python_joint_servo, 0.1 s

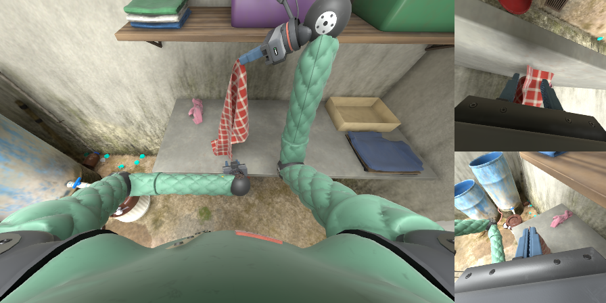R joints 40 4 -6 132 66 -112 173, 626 -51 1351, 30 80 -52, 94 -34 1, 2. L joints 37 26 -89 123 -20 -103 92, 543 -24 873, 82 13 -55, -15 99 0, 44. Torso joints 823. Base. Head 0 55. Camera 134 0 1571, 57 0 -82, 0 -100 0
right.servo_j([0.691, 0.074, -0.097, 2.305, 1.146, -1.950, 3.022])
right.gripper.move(0.002)
left.servo_j([0.644, 0.461, -1.559, 2.144, -0.349, -1.800, 1.607])
left.gripper.move(0.044)
torso.move(0.823)
base.move(0.000, 0.000, 0.000)
head.move(0.000, 0.960)

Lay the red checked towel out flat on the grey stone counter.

right.servo_j([0.689, 0.074, -0.097, 2.306, 1.145, -1.949, 3.021])
left.servo_j([0.641, 0.442, -1.543, 2.101, -0.333, -1.809, 1.628])
left.gripper.move(0.041)
head.move(0.003, 0.959)
